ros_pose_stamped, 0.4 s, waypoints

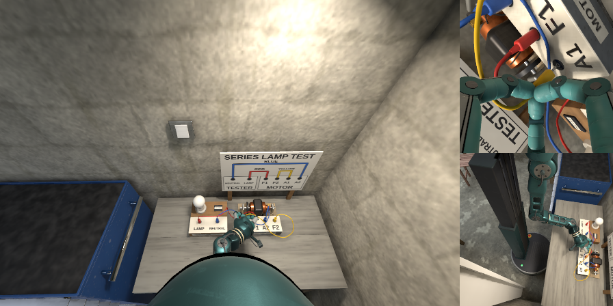R 456 -74 97, 70 -17 -69, -14 92 -37, 2, tips 0 -11 137, 5 3 134, -9 5 137. Base. Camera 108 1 955, 67 1 -74, 1 -100 0
pose: {position: {x: 0.4564, y: -0.0735, z: 0.0971}, orientation: {x: -0.139, y: 0.910, z: -0.151, w: 0.362}}
gripper: {position: 0.0017}
thumb: {thumb_x: 0.0000, thumb_y: -0.0108, thumb_z: 0.1367}
index: {index_x: 0.0054, index_y: 0.0031, index_z: 0.1338}
middle: {middle_x: -0.0092, middle_y: 0.0053, middle_z: 0.1371}
base: {forward: 0.0000, left: 0.0000, turn_left: 0.000}

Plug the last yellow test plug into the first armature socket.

pose: {position: {x: 0.4557, y: -0.0718, z: 0.0966}, orientation: {x: -0.139, y: 0.910, z: -0.150, w: 0.362}}
gripper: {position: 0.0000}
thumb: {thumb_x: 0.0000, thumb_y: -0.0058, thumb_z: 0.1335}
index: {index_x: 0.0033, index_y: 0.0020, index_z: 0.1326}
middle: {middle_x: -0.0021, middle_y: 0.0013, middle_z: 0.1319}
